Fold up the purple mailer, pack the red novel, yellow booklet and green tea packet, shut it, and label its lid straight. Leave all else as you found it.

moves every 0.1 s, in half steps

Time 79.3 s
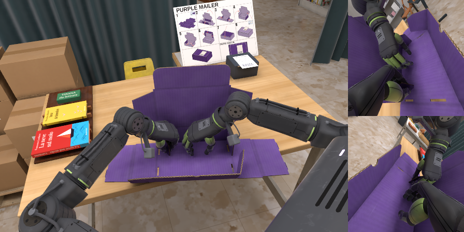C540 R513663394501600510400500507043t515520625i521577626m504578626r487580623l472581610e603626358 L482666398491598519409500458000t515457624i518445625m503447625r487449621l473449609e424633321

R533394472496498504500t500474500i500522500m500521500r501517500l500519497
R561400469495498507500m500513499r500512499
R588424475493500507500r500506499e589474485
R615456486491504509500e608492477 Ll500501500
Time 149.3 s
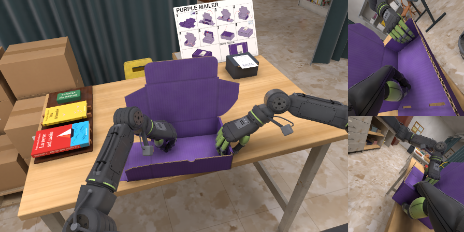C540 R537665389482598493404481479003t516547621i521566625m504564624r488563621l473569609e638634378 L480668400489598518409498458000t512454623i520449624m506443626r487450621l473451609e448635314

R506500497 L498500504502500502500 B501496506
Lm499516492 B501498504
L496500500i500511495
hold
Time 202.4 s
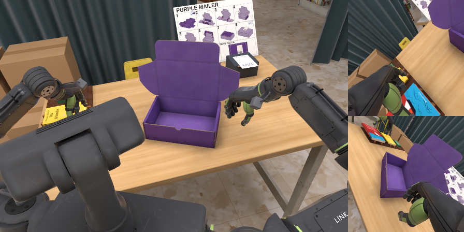C540 R543641406495600507433491573035t515522624i521572626m504571625r487571622l472574609e597621325 L407642425500600500500500400084t515524616i521403627m504448624r487435622l472396602e352629362

Lt500496502i500500499r500507499l500502501
Lt500497502i500496498r500507499l500501501
Lt500496502r501507499l500499500
Lt500496502r500505500l500500501
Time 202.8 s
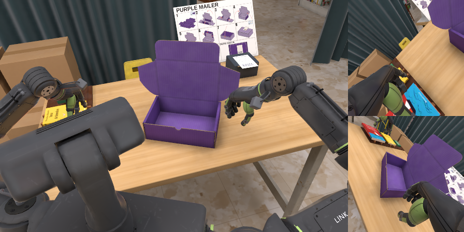C540 R543641406495600507433491573035t515522624i521572626m504571625r487571622l472574609e597621325 L407642425500600500500500400078t515521618i521405627m504449625r487444621l472397603e352629362

Ll500502501
Lt500498502i500491498r500503500
Lr500502500l500499500
Lt500498501l500499500
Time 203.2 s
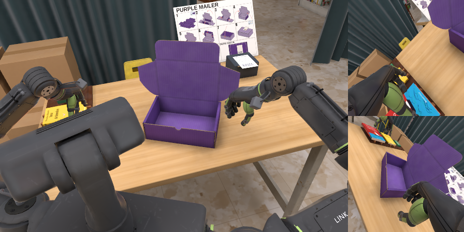C540 R543641406495600507433491573035t515522624i521572626m504571625r487571622l472574609e597621325 L407642425500600500500500400079t515518620i521399626m504449625r487449622l472397603e352629362

Lt500493503
Ll500503502
Ll500501501
Lt500496501l500503501
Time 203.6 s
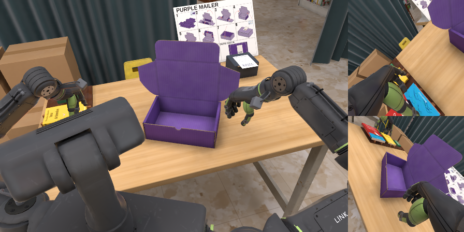C540 R543641406495600507433491573035t515522624i521572626m504571625r487571622l472574609e597621325 L407642425500600500500500400073t515512623i521398625m504449625r487449622l472400604e352629362

Lt500497501l500504502
Ll500498499
Lt500498501
Lt500492501l500502501
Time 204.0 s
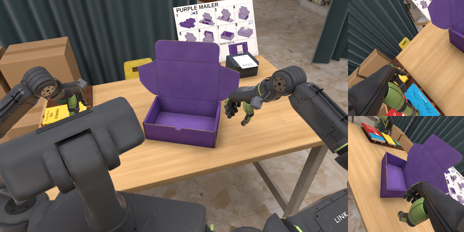C540 R543641406495600507433491573035t515522624i521572626m504571625r487571622l472574609e597621325 L407642425500600500500500400070t515509624i521398625m504449625r487449622l472399604e352629362

Lt500493501l500503501
Lt500495500l500503502
Lt500497500l500502501
Lt500497500l500495498
Lt500496500l501500500
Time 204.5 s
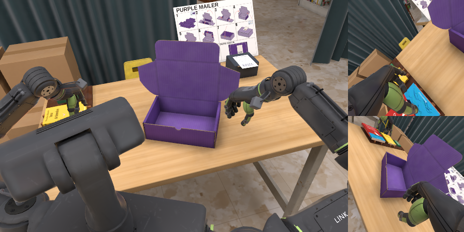C540 R543641406495600507433491573035t515522624i521572626m504571625r487571622l472574609e597621325 L407642425500600500500500400061t515500625i521398625m504449625r487449622l472400605e352629362

Ll500504502
Lt500497500l500504502
Li500506501m499488502r499487502l500505502
Lt500511500i500501500m500454501r500449500l501497499
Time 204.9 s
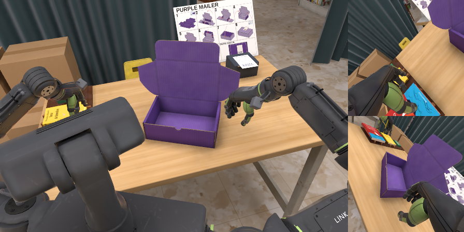C540 R543641406495600507433491573035t515522624i521572626m504571625r487571622l472574609e597621325 L407642425500600500500500400059t515497625i520403627m504442627r487442623l472406607e352629362

Lt500520496i500488495m500442497r498441496l498484491
Lt500525492i501471484m501441484r498444485l497476483
Lt500526486i500471483m500461481r501468485l498477481
Lt500520487i500482487r503484490
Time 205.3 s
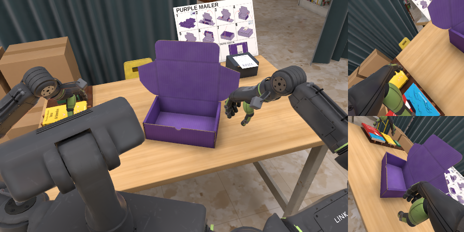C540 R543641406495600507433491573035t515522624i521572626m504571625r487571622l472574609e597621325 L407642425500600500500500400096t515528615i521376613m504374612r486376611l470381591e352629362

Lt499512489i500493494m500493494r503493494
Lt500505494i500496496m500498498r501494495
Lt500502497m500499499l499497496
L498500496500498500500t500497503i500502502m500503503r500501501l500500499
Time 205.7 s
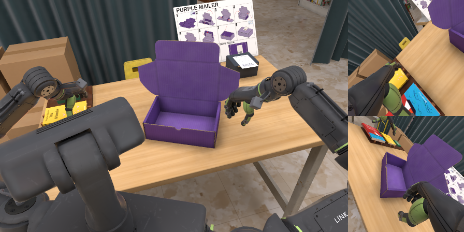C540 R543641406495600507433491573035t515522624i521572626m504571625r487571622l472574609e597621325 L407642425500600500500500400096t515536607i521371608m504370609r488370605l470378587e352629362

L472516485500488500500t500497503i500503503m500501501
L443532470500474500500m500503502
L428540461502468500500t500496503i500503502m500502501
L430544463502468500500t500499501i500501500l499498498
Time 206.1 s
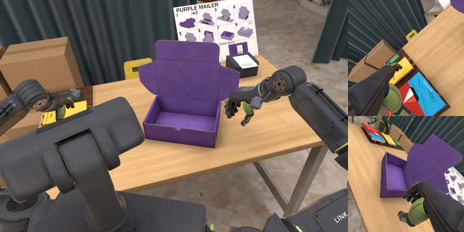C540 R543641406495600507433491573035t515522624i521572626m504571625r487571622l472574609e597621325 L395650419500600500518500402096t515532611i521375611m504373611r488373608l471380589e346628351

L449554473500476500500
L472562487500488500500
L489558495500496500500l500499499
L498544498i500499500
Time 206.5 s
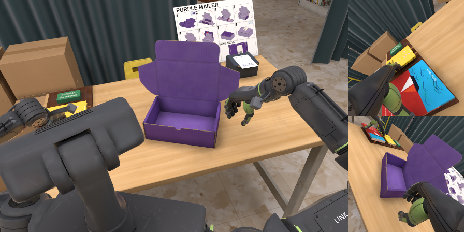C540 R543641406495600507433491573035t515522624i521572626m504571625r487571622l472574609e597621325 L390662416500600500527500404096t515532610i521375611m504374611r488373608l470378587e341625340

L502524500
L502508500
hold
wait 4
L498500500
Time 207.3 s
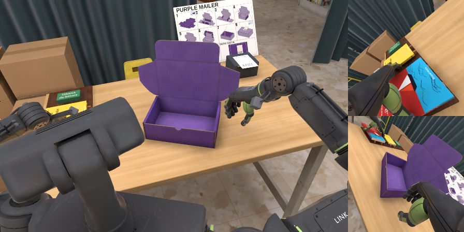C540 R543641406495600507433491573035t515522624i521572626m504571625r487571622l472574609e597621325 L390664416500600500527500404096t515533610i521374611m504374611r488373608l470378587e341625340

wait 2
Lt500498501
hold
L500498500500500500500t500499501i500506505m500504504r500505504l501505505
hold
Li500507505m500505504r500505504l501504504
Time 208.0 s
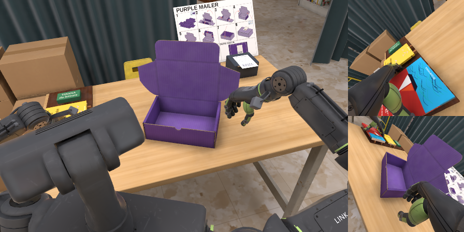C540 R543641406495600507433491573035t515522624i521572626m504571625r487571622l472574609e597621325 L389664416500600500527500404096t516534610i521378614m504376614r488376611l471382591e341625339

Li500507505m500506504r500505504l501503503
Li500507504m500505504r500505504l501503503
Li500507504m500505504r500505504l500504504
Lt499500500i500506504m500505504r499506504l500505504
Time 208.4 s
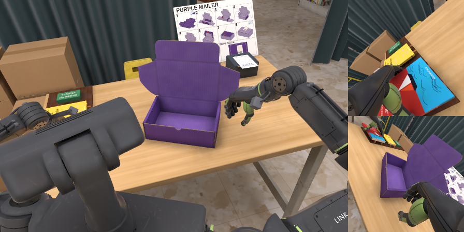C540 R543641406495600507433491573035t515522624i521572626m504571625r487571622l472574609e597621325 L389664416500600500527500404096t516533610i521387620m504383619r488382615l472386595e341625339

Lm500506504r499506504l500505504
L502500500i500500499m500506503r500506503l500504503
Lm500506503r500506503l500504503
Lm500506503r500506503l500504503
